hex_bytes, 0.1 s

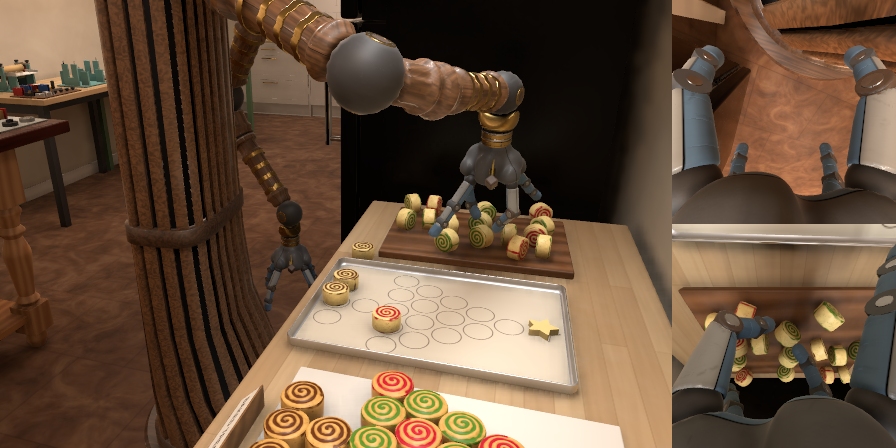R 327 457 1147, 3 99 16, -49 -12 86, 43, tips 0 -31 179, 144 0 160, 0 32 179, -144 0 159. L -150 918 1645, -1 100 0, -63 0 -77, 195, tips 0 110 179, 110 0 179, 0 -110 179, -110 0 179. Base. Camera 1442, 0 38 93, 100 0 0

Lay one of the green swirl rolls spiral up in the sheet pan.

7D485280E7EB7F87C5C74800800800800800800800800800800800800800800800800800800000800800800800800800800800800800800800800800800
